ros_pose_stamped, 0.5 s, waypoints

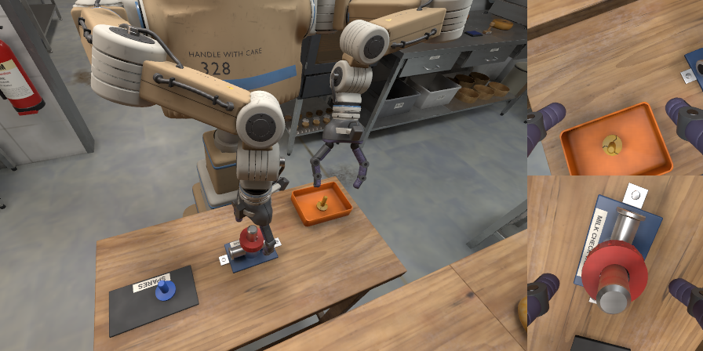R 445 -86 94, 0 0 -100, 96 28 0, 88, tips 0 -53 146, 0 52 147. L 425 136 170, 51 -19 -84, -35 -94 0, 80, tips 0 49 146, 0 -48 147. Base. Camera 721 -211 627, -60 30 -74, 38 92 7
right_pose: {position: {x: 0.4449, y: -0.0860, z: 0.0943}, orientation: {x: -0.602, y: -0.799, z: 0.000, w: 0.001}}
right_gripper: {position: 0.0878}
right_thumb: {thumb_x: 0.0000, thumb_y: -0.0529, thumb_z: 0.1458}
right_index: {index_x: 0.0000, index_y: 0.0515, index_z: 0.1467}
left_pose: {position: {x: 0.4248, y: 0.1363, z: 0.1704}, orientation: {x: 0.944, y: -0.171, z: 0.278, w: 0.052}}
left_gripper: {position: 0.0800}
left_thumb: {thumb_x: 0.0000, thumb_y: 0.0487, thumb_z: 0.1462}
left_index: {index_x: 0.0000, index_y: -0.0479, index_z: 0.1467}
base: {forward: 0.0000, left: 0.0000, turn_left: 0.000}

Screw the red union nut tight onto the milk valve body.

right_pose: {position: {x: 0.4355, y: -0.1123, z: 0.1693}, orientation: {x: -0.632, y: -0.773, z: -0.049, w: 0.028}}
right_gripper: {position: 0.0898}
right_thumb: {thumb_x: 0.0000, thumb_y: -0.0539, thumb_z: 0.1457}
right_index: {index_x: 0.0000, index_y: 0.0529, index_z: 0.1466}
left_pose: {position: {x: 0.4247, y: 0.1371, z: 0.1704}, orientation: {x: 0.944, y: -0.171, z: 0.278, w: 0.051}}
left_gripper: {position: 0.0806}
left_thumb: {thumb_x: 0.0000, thumb_y: 0.0490, thumb_z: 0.1462}
left_index: {index_x: 0.0000, index_y: -0.0475, index_z: 0.1465}
base: {forward: 0.0000, left: 0.0001, turn_left: 0.000}
